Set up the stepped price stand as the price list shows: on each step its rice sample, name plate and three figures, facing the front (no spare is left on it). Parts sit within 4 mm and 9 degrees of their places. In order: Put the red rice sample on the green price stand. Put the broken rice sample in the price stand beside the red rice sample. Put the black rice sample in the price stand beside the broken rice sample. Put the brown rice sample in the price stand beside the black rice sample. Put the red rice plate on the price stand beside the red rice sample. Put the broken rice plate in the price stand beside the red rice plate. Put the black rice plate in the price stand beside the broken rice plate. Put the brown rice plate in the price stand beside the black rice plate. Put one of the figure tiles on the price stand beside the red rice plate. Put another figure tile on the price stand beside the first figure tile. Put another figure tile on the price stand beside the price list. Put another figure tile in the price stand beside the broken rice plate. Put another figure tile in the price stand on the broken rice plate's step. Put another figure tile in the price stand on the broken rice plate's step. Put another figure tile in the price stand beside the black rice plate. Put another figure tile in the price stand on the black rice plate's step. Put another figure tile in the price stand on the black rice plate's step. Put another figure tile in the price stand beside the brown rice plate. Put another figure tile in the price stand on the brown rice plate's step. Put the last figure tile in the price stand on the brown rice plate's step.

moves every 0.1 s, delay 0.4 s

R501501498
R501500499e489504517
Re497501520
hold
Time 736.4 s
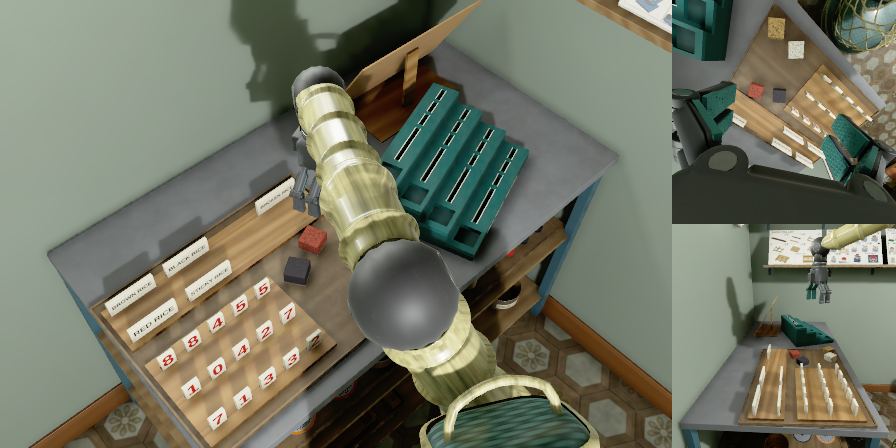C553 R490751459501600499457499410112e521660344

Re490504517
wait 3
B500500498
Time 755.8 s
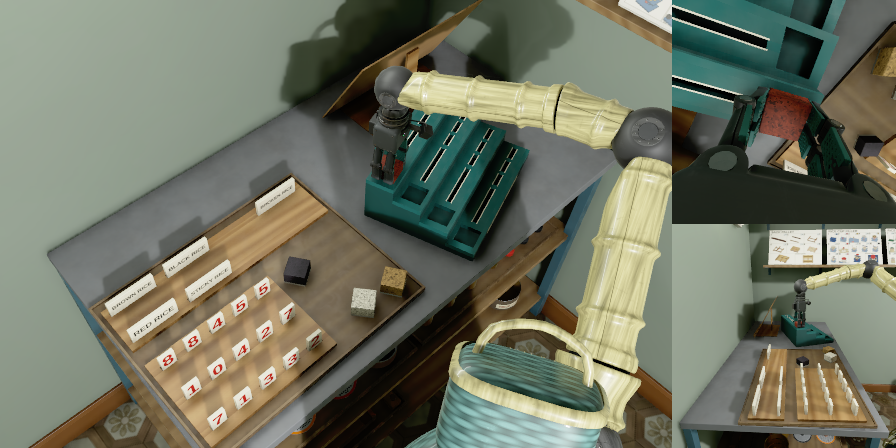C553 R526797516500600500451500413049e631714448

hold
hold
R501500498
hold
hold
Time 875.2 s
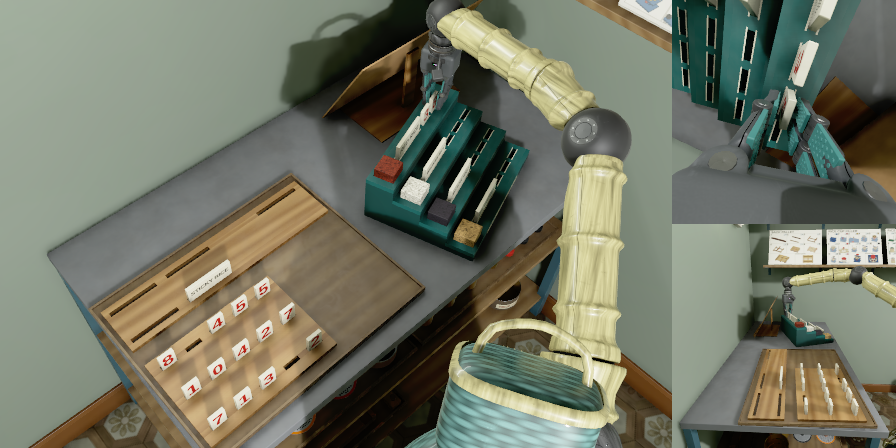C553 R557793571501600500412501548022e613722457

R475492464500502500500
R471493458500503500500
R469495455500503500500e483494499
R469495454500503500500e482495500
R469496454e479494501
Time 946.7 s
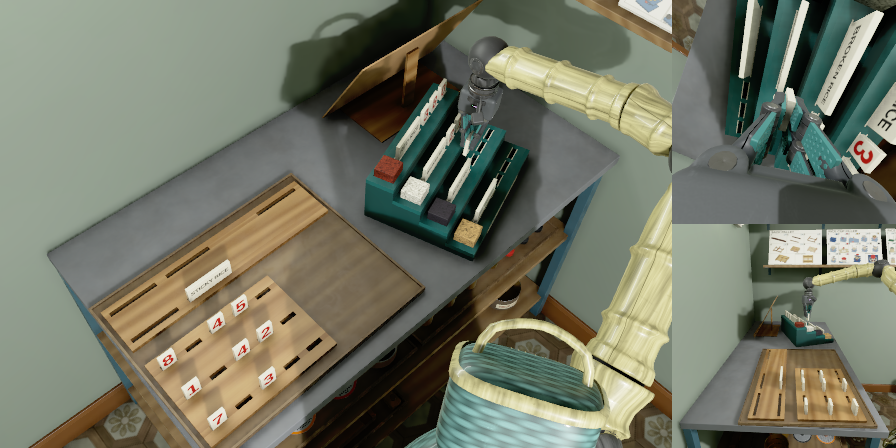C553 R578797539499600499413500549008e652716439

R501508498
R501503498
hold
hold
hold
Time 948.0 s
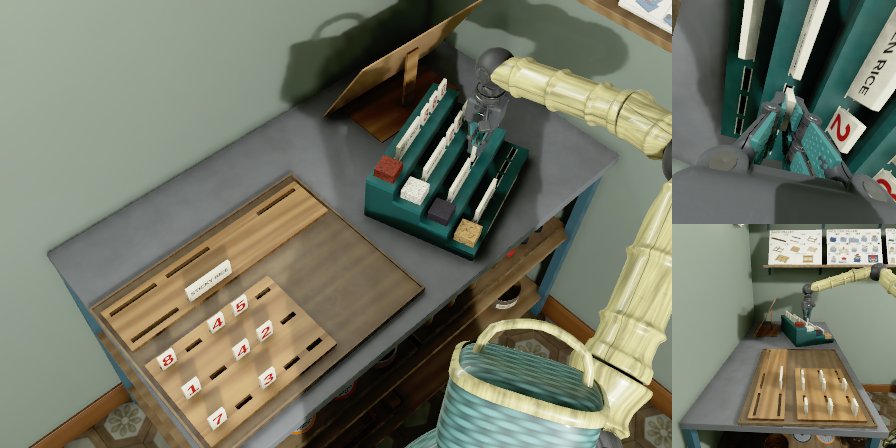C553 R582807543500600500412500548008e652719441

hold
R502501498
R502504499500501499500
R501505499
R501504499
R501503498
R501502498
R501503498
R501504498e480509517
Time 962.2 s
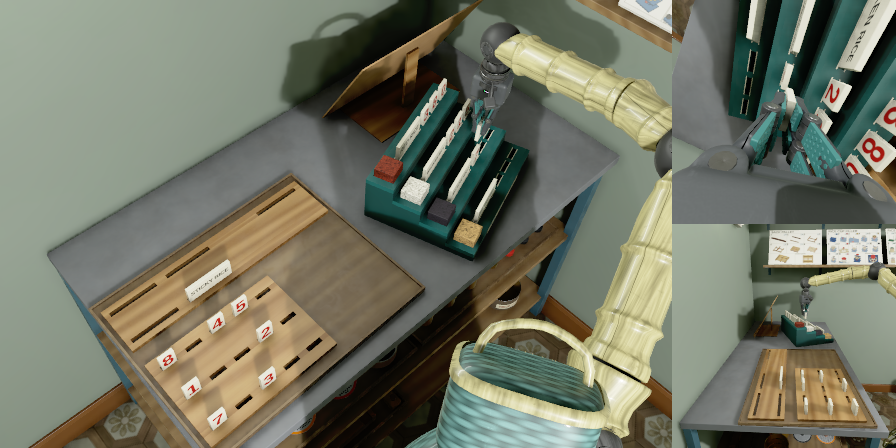C553 R586799552500600499413500549008e648719443

R500507498
R501503498
hold
hold
hold
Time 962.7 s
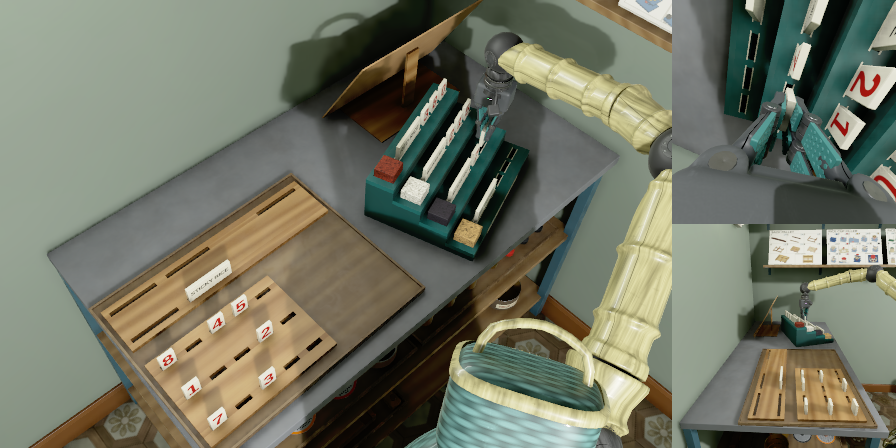C553 R588807554500600500413500549008e648722445

hold
hold
R501498498
hold
hold
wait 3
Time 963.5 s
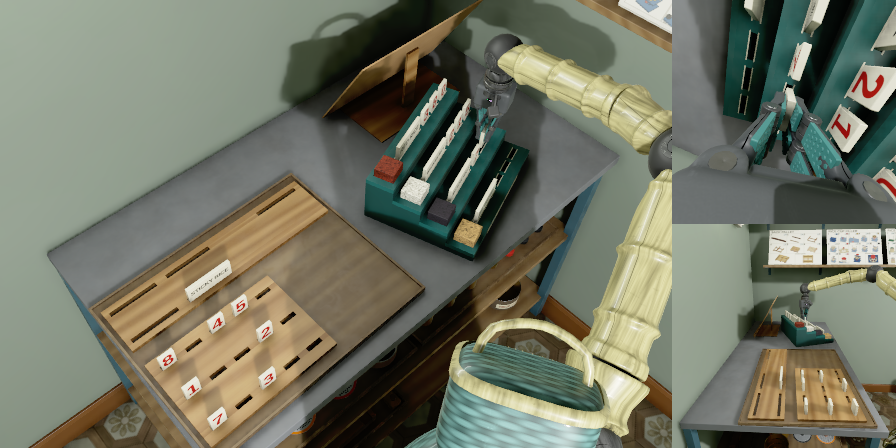C553 R588807554500600500413500549008e648722445

hold
R501501497
R500503497500500499500
R501504498e478511517
R501505498
R502505498
R501503498
R501502498
R501503498
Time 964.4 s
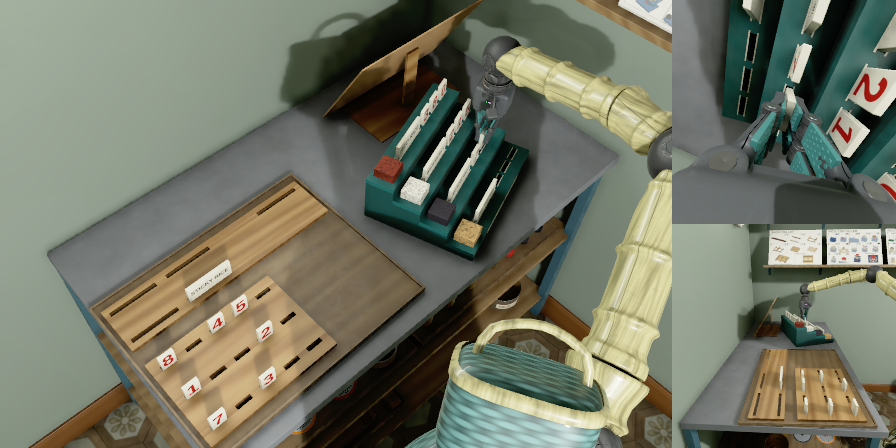C553 R588809554501600500413501548008e648723445

R501504498
R501505498
R501504498
R501503498
hold
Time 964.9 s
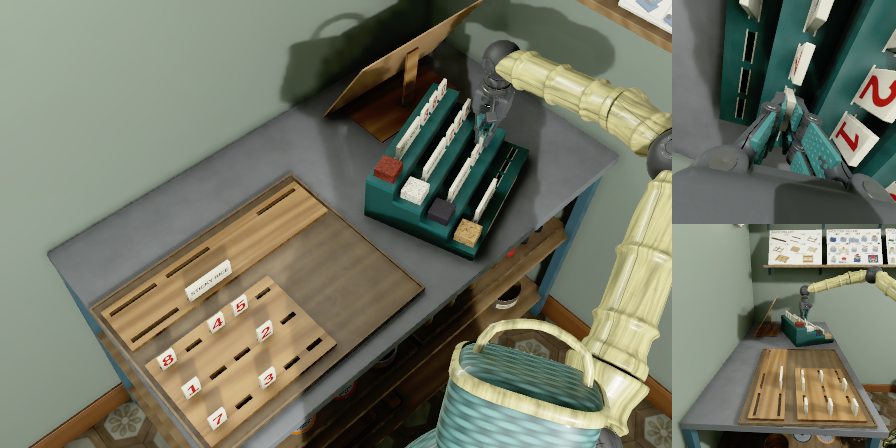C553 R588812554501600500413501548008e648723446

hold
R501499498500500500514
hold
hold
R501499499
hold
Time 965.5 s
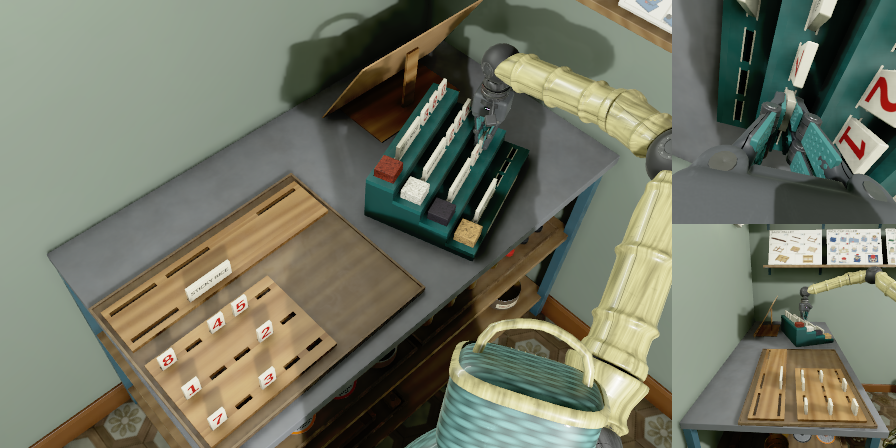C553 R588813554501600500413501548008e648724446

hold
hold
R501492498
R501485498
R499476496
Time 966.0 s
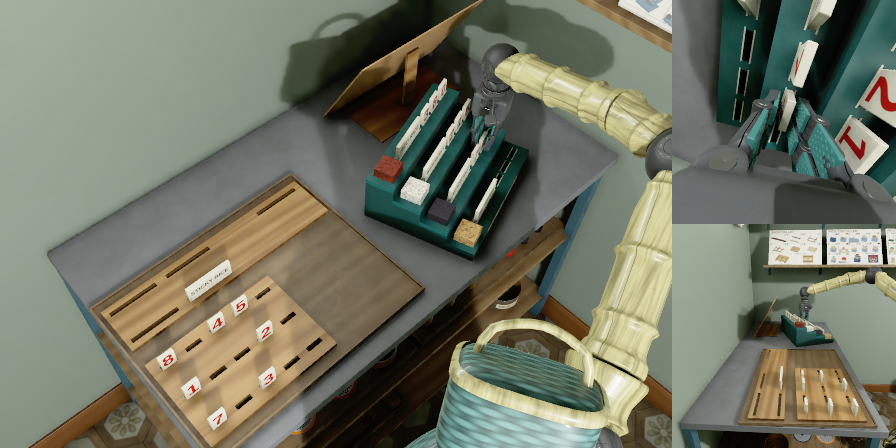C553 R588813554501600500413501548022e647724446

R495470492e479496508
R487471484501501500500e481494506
R479475476500502500500e478490505
R471478468500502499500e476487504
R466479464500503500503e475485504
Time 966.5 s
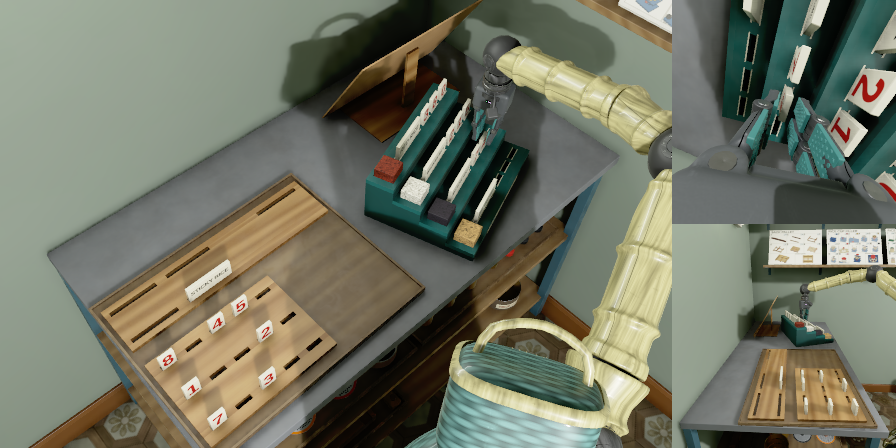C553 R587805553500600500412500548022e648721444

R464482461499503500500e474485504
R464485461499503500500e471486506
R463488461499503500500e470487506
R463488461500503500500e469487506
R462488460500503500500e467486506
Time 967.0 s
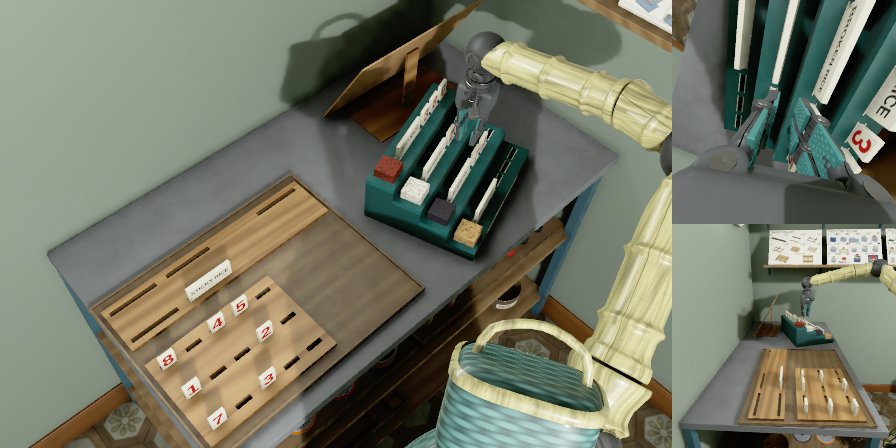C553 R573794539501600501414500552025e648713439

R462489461499503501500e465487507
R465490464499503501500e465489508
R469492467e466490508
R470495468499502501500e465492510
R469498467499503500500e464493510
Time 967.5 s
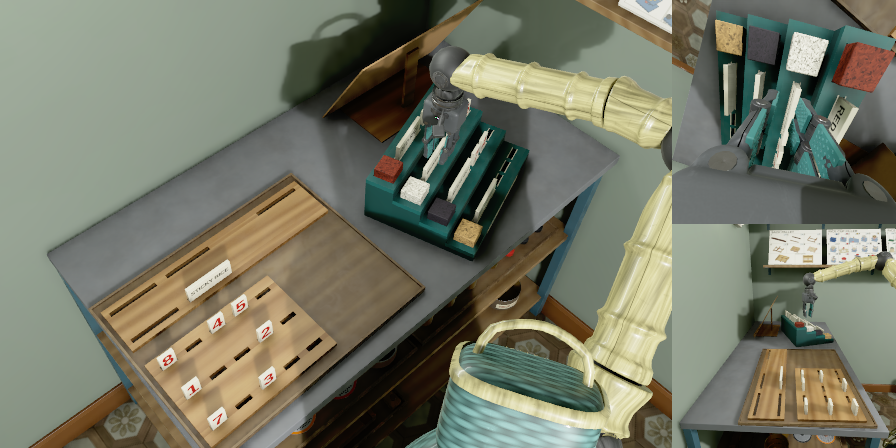C553 R550787516501600501418500557025e642700433

R468500467500503500500e463494510
R468501467500502501500e462494510
R469505467500502501500e461495511
R469510467500503500500e459497513
R466514465499503500500
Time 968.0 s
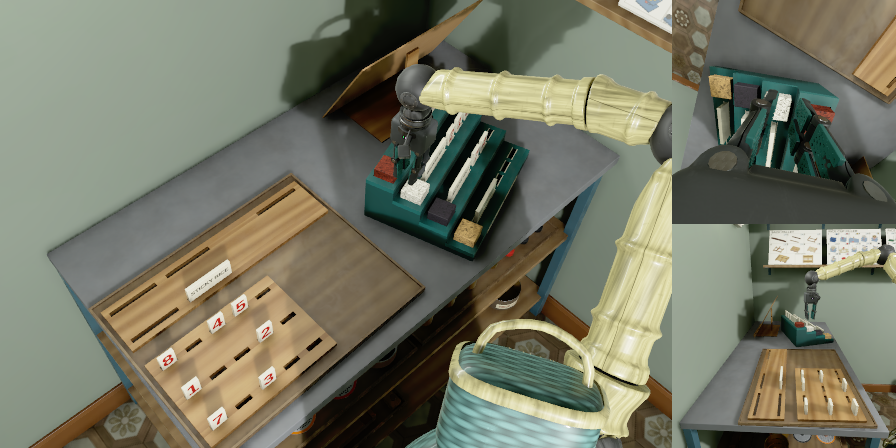C553 R532785499501600501420501561025e633692429

R464516463499503501500
R464515462500502501500e452499512
R464514462500502501500e452501512
R464515463500503501500e449502511
R463515463500503501500e448503510
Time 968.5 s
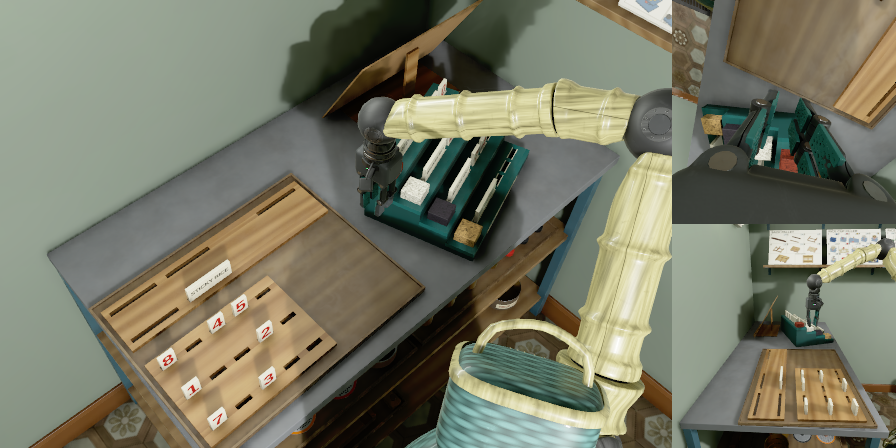C553 R514791481501600500424501565025e618685428

R464514463500503501500e449504510
R466513465e450505509
R469513468499502501500e452507509
R471513470499502501500e454509508
R473511472500502501500e456510508
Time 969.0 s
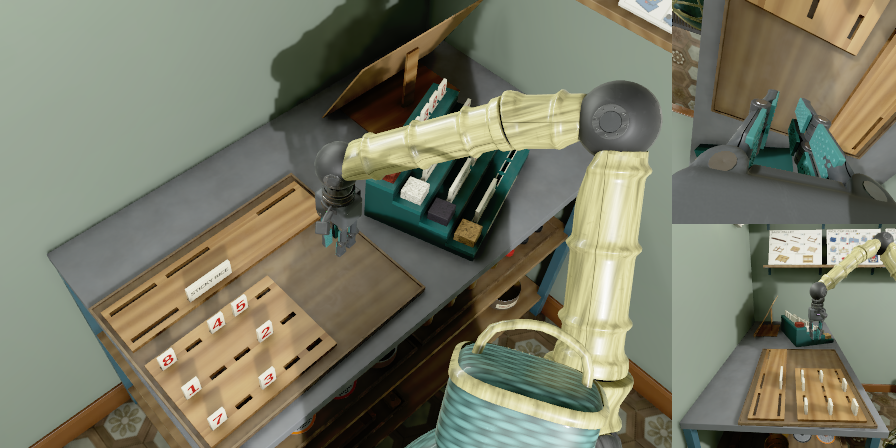C553 R494799461501600501427500568025e598680426

R474510473500502500500e458511508
R476509475500502500500e460512508
R478509477500502501500e463513508
R480508479e467513508
R482507480500501501500e468514508
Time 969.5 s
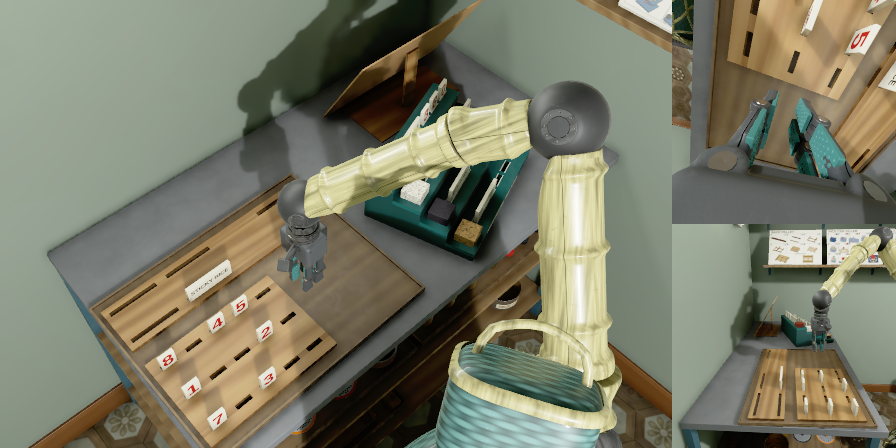C553 R478805445501600501430500571025e579678422

R484507482e470515509
R485506484500501500500e472515510
R487506486500501500500
R489505488500501501500
R492505490
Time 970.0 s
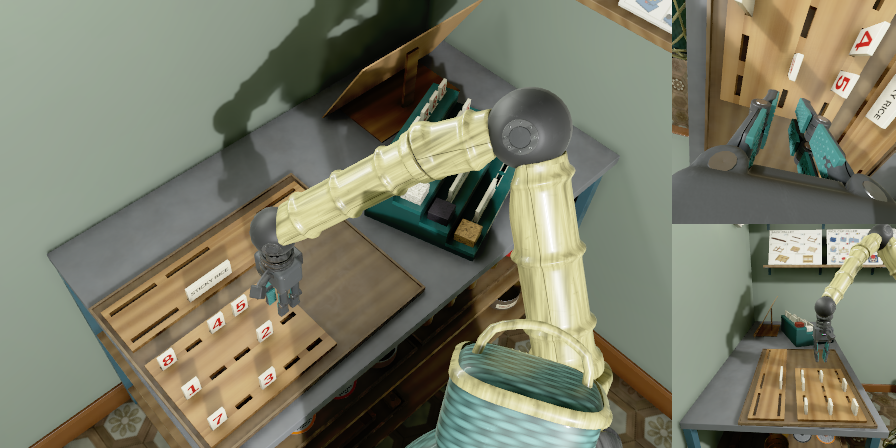C553 R467810435501600501431500573025e566677418

R494504492
R497505495
R499505498
R500503499
hold
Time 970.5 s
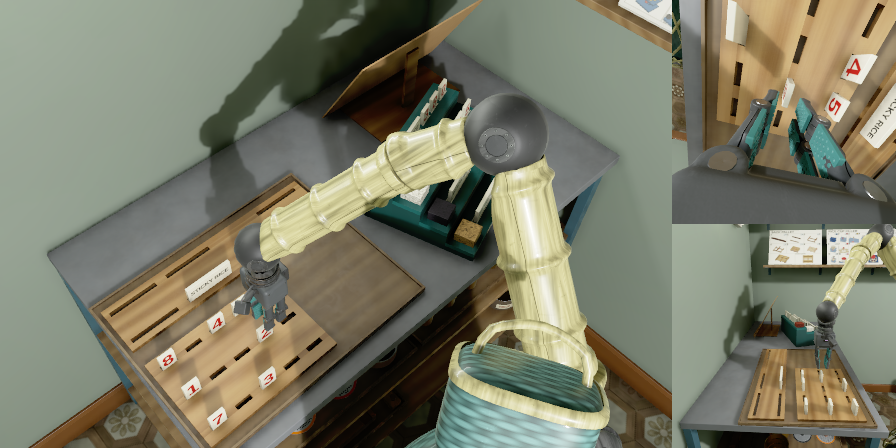C553 R462813429500600501432500574025e559678416

hold
hold
hold
R500501499
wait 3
R501500499
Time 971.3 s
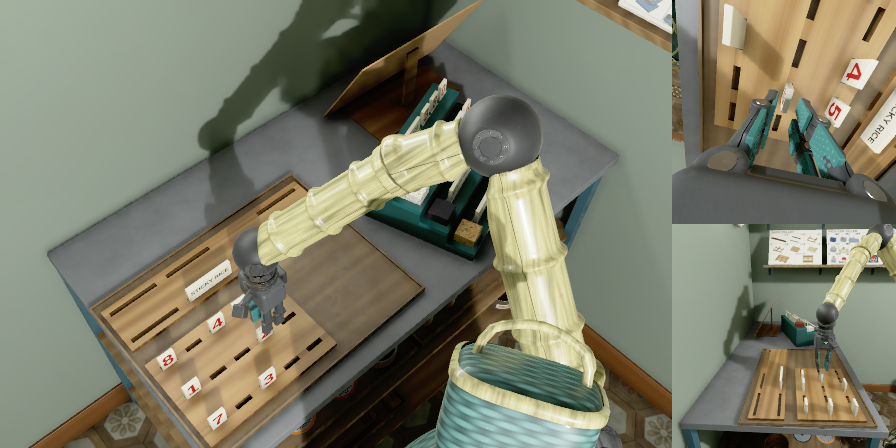C553 R461814429500600501432500574025e558678416

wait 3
R500506499
R499512499500500499500e485521520
R499519499
R500523499
R500519499
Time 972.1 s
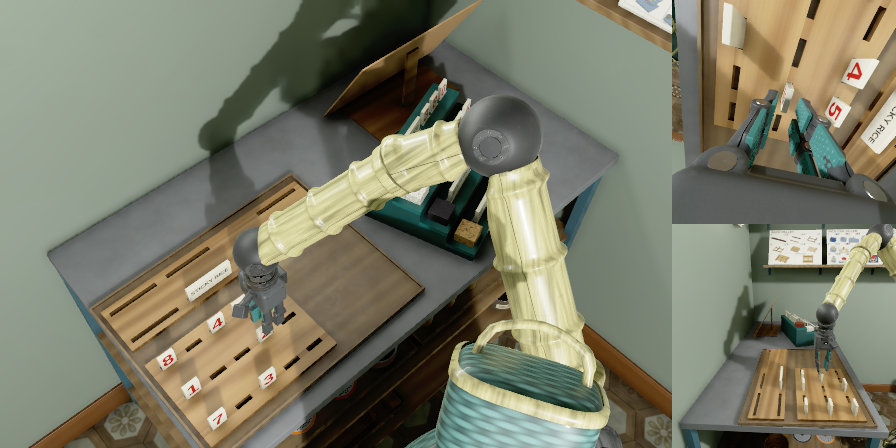C553 R461814429500600501432499574025e557678416

R500513498
R500507499
R501503499
hold
R501500498500500500475
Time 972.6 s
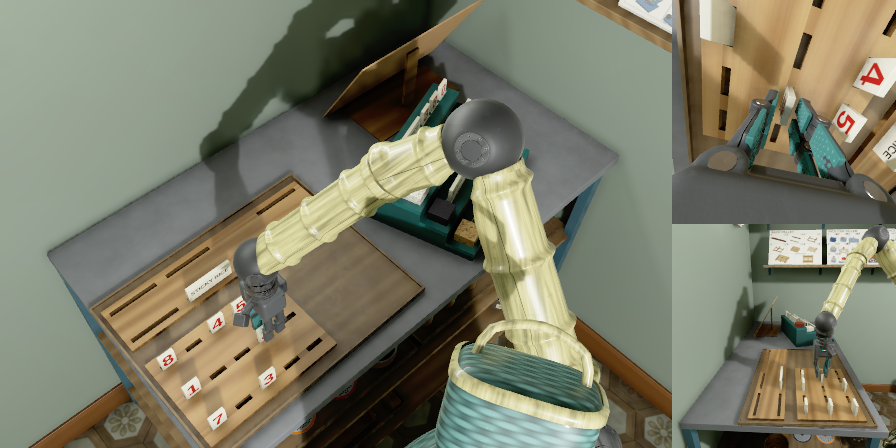C553 R461824429501600501432500574025e551682418

R500500499
hold
hold
hold
hold
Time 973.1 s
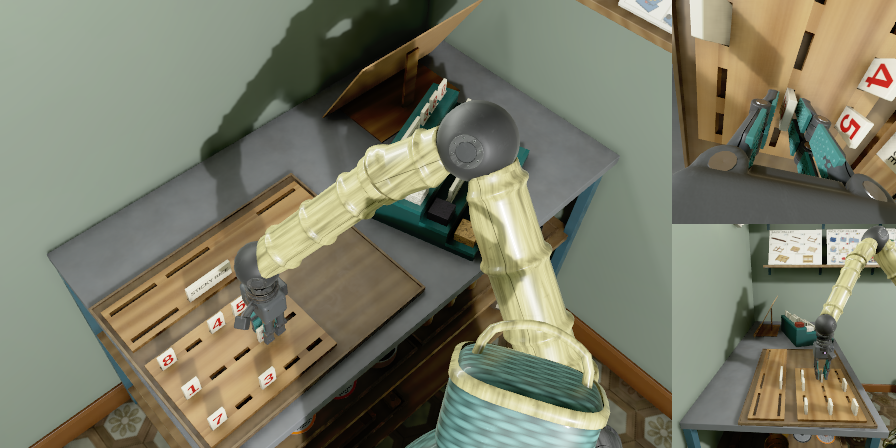C553 R461825429501600500432500574017e551682418

hold
hold
R500494499
R501487499
R504481502e507509516
R507479506e512510519
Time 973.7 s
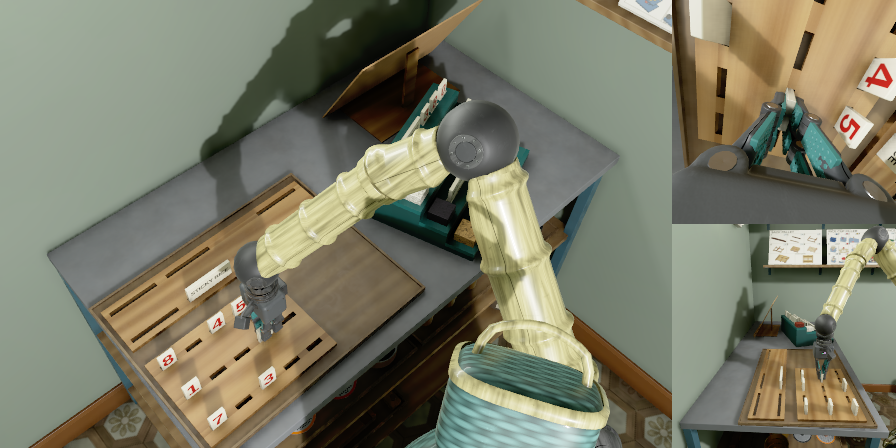C553 R461825429501600500432500574008e551682418

R515482515500499500500
R523485522500498500500
R530486529500498500500e528513526
R535485534500498500500e533514528
R536483536500497500500e534515526
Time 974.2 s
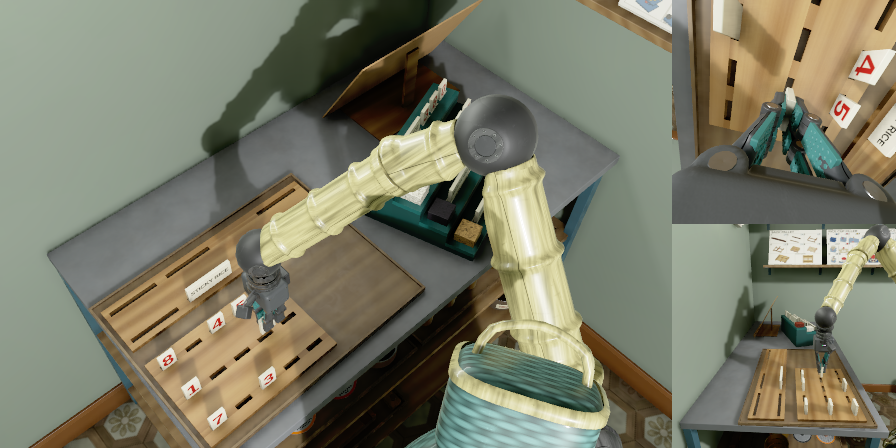C553 R464816433501600501432500573008e560680419

R536482536500497499500e531515523
R536483535500498499500e529516521
R536483536501498499500e528516520
R536483536501497499500e526517519
R536483536e524517518
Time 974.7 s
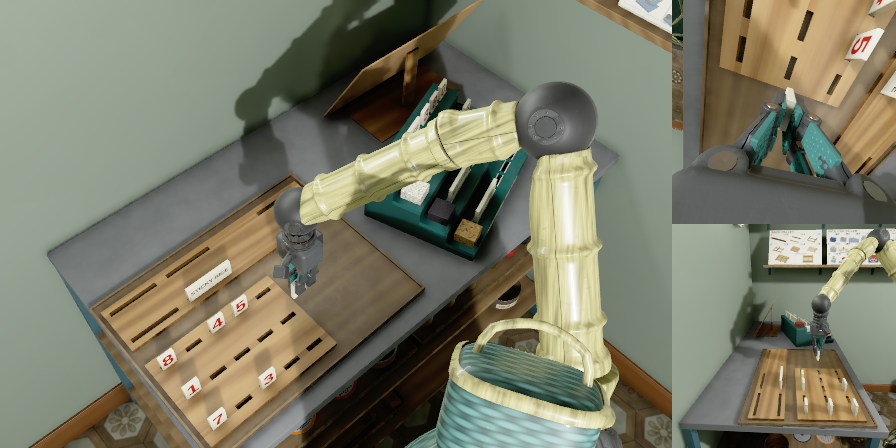C553 R483807451500600500428500570008e584680426

R536483536501498500500e522517517
R536483536501497500500e520517517
R536483536500497499500e516518517
R535483536500498499500e513518516
R536483536501498499500e512518515
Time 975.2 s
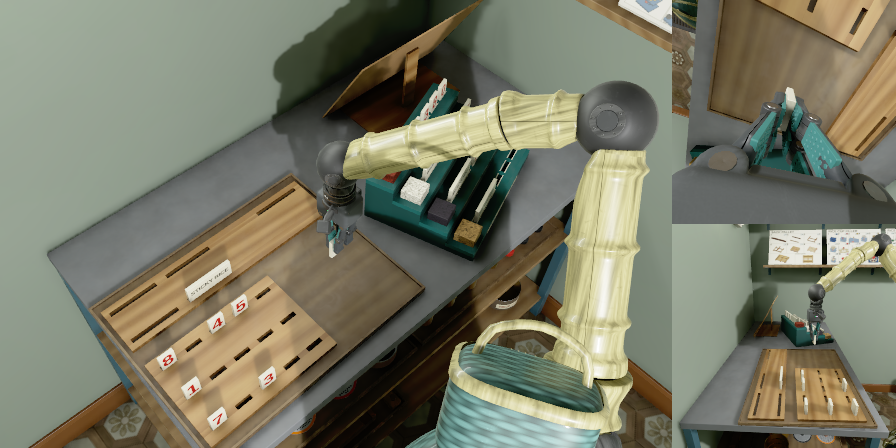C553 R502798471500600500426500567008e607684429

R536482536501497499500e509517515
R535483535501497500500e505517515
R533485534501498500500e502516515
R531491531501498499500e498517517
R531497530501498499500e495518519
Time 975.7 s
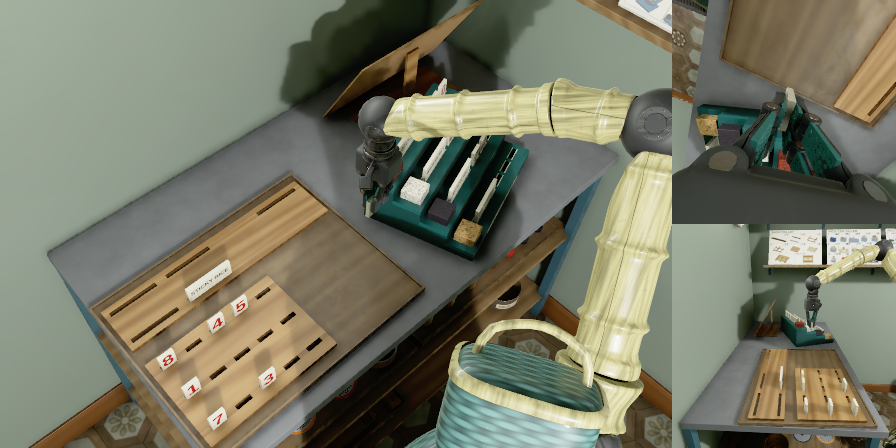C553 R522788491500600500422500563008e625689430

R533502533501498499500e495520521
R536504536500498499500e495521522
R538505538500497500500e493522523
R538505538501497500500e492522522
R538505537501498499500e490522523
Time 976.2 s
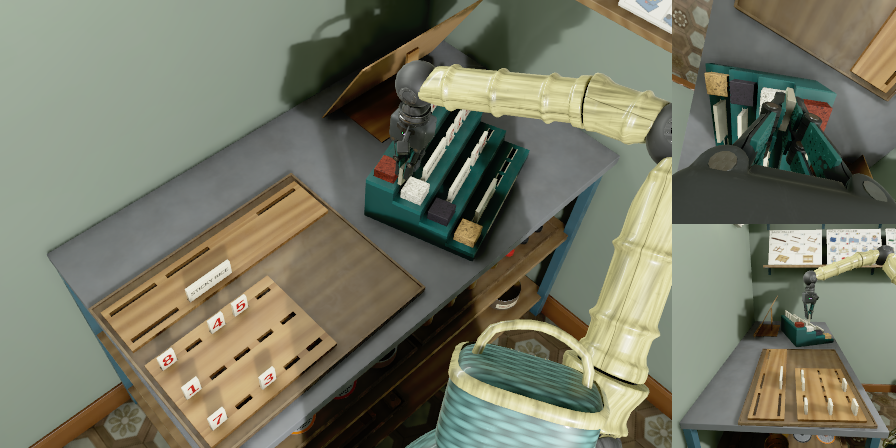C553 R539785509500600500420500559008e636696432

R538505537501498499500e488522524
R538506537501497500500e486522524
R538508537501497500500e483522524
R538508537501498499500e481523526
R537510536501498499500e479524527
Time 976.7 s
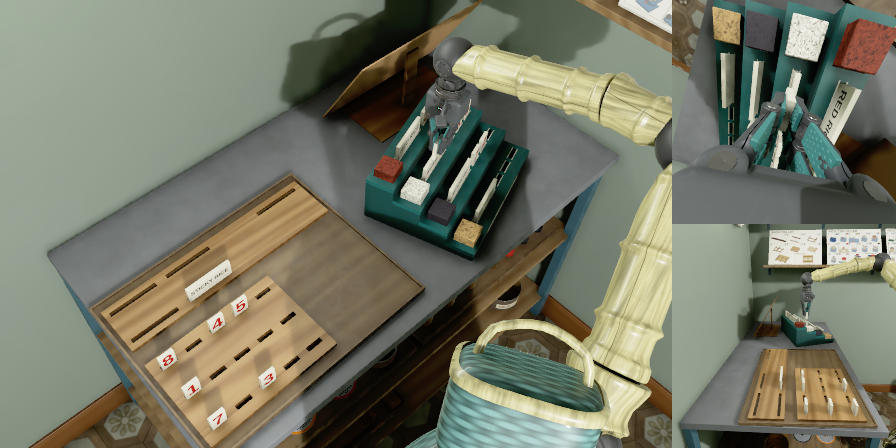C553 R560788530500600499417501556008e643706437

R536510535501497500500e477524527
R535510533501497500500e474524527
R531510530501498499500e472524527
R527511526
R520514519501499499500
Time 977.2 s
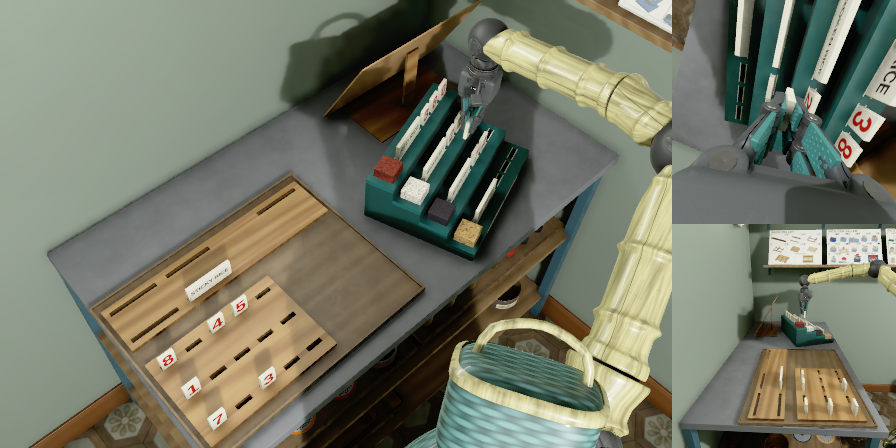C553 R580793550500600499414500551008e645716443

R515517513
R508518507
R504516502501500500500
R501512499
R501507498
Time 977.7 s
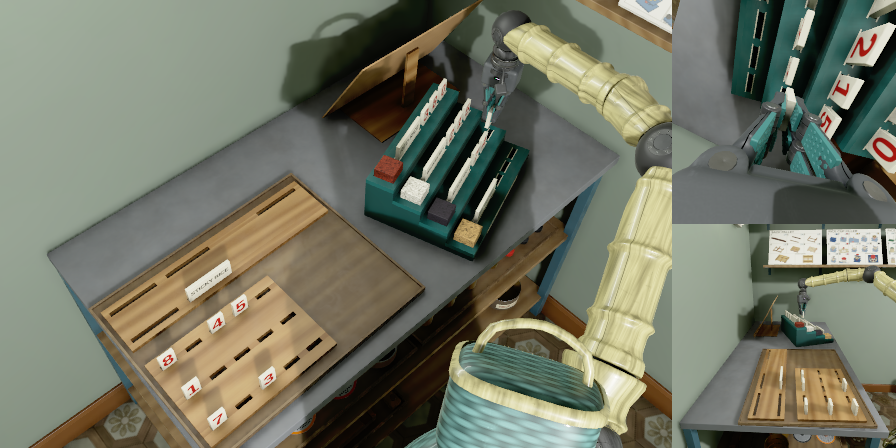C553 R593801564500600499413501549008e643724448

hold
R501500498
hold
hold
hold
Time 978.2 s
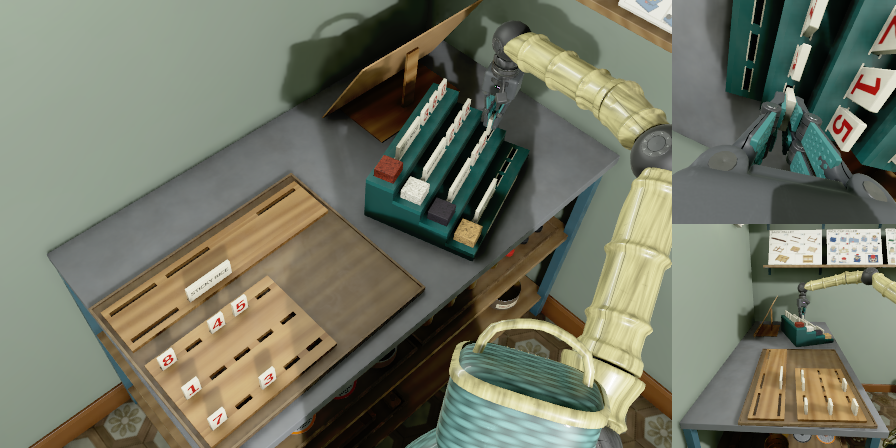C553 R594807565500600500413500548008e642726450

hold
R501498497
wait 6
R501501499501500499500
R501503499
R501504499
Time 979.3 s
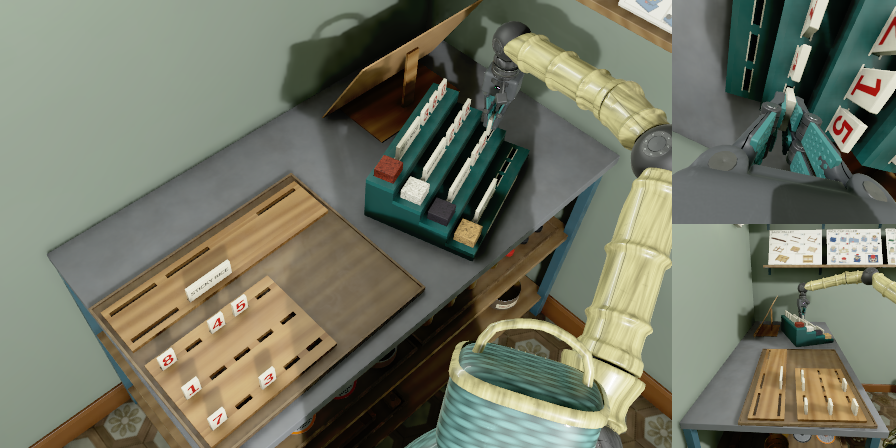C553 R594807565500600500413500548008e643726449

R501504498500501499500
R501503498
R501503498
R501503498
R501504498e479515516
R501504498
